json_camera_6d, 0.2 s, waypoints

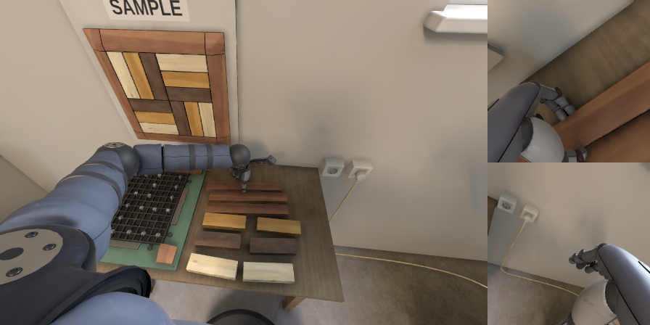R 464 129 248, 0 68 73, 41 -67 62, 96, tips 15 -12 123, 21 106 124, 4 106 125, -13 107 122, -28 104 102. L 1 88 785, 0 84 54, -1 54 -84, 45, tips 15 -17 124, 24 -77 125, 7 -77 125, -10 -40 63, -21 -39 56. Base. Head 24 47. Camera 655, 0 -68 -73
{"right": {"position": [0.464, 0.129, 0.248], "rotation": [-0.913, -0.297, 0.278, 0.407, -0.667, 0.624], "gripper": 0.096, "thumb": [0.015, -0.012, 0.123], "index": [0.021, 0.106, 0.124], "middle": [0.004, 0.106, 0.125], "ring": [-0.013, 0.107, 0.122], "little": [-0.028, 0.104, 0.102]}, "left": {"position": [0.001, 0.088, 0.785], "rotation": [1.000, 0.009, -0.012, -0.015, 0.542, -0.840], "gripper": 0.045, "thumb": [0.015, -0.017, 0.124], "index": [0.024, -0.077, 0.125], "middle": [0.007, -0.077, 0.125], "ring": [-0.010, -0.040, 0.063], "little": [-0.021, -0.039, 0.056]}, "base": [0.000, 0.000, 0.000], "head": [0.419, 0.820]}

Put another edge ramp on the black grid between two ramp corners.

{"right": {"position": [0.464, 0.128, 0.249], "rotation": [-0.913, -0.297, 0.279, 0.407, -0.667, 0.624], "gripper": 0.096, "thumb": [0.015, -0.012, 0.123], "index": [0.021, 0.106, 0.124], "middle": [0.004, 0.106, 0.125], "ring": [-0.013, 0.107, 0.122], "little": [-0.028, 0.104, 0.102]}, "left": {"position": [0.000, 0.083, 0.778], "rotation": [1.000, 0.012, -0.010, -0.015, 0.534, -0.845], "gripper": 0.031, "thumb": [0.017, -0.046, 0.117], "index": [0.022, -0.061, 0.122], "middle": [0.005, -0.062, 0.121], "ring": [-0.010, -0.040, 0.061], "little": [-0.021, -0.039, 0.055]}, "base": [0.000, 0.000, 0.000], "head": [0.412, 0.824]}
